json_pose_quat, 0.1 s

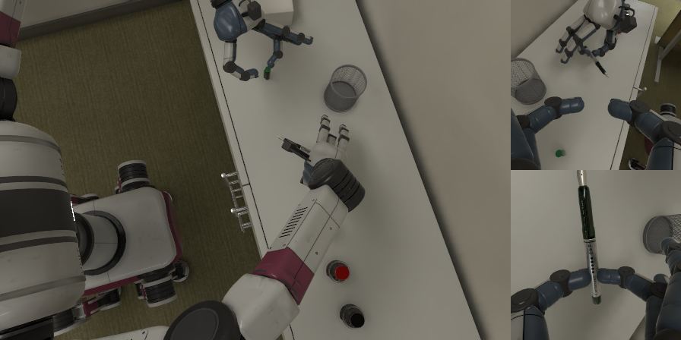R 693 11 76, 14 43 -89, 66 63 41, 4, tips 0 -14 128, 23 77 145, 0 8 130, -23 77 145. L 617 179 198, 26 -79 -55, -94 -34 4, 24, tips 0 22 129, 23 -103 129, 0 -20 131, -23 -103 129. Camera 505 -141 918, 5 18 -98, 96 -27 0
{"right": {"position": [0.693, 0.011, 0.076], "rotation": [0.016, -0.360, -0.904, -0.231], "gripper": 0.004, "thumb": [0.000, -0.014, 0.128], "index": [0.023, 0.077, 0.145], "middle": [0.000, 0.008, 0.130], "ring": [-0.023, 0.077, 0.145]}, "left": {"position": [0.617, 0.179, 0.198], "rotation": [0.285, 0.726, -0.498, 0.378], "gripper": 0.024, "thumb": [0.000, 0.022, 0.129], "index": [0.023, -0.103, 0.129], "middle": [0.000, -0.020, 0.131], "ring": [-0.023, -0.103, 0.129]}}

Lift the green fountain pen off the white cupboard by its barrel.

{"right": {"position": [0.692, 0.012, 0.086], "rotation": [0.024, -0.414, -0.867, -0.276], "gripper": 0.000, "thumb": [0.000, -0.006, 0.124], "middle": [0.000, -0.004, 0.122]}, "left": {"position": [0.628, 0.162, 0.198], "rotation": [0.284, 0.723, -0.504, 0.377], "index": [0.023, -0.102, 0.129], "ring": [-0.023, -0.102, 0.129]}}
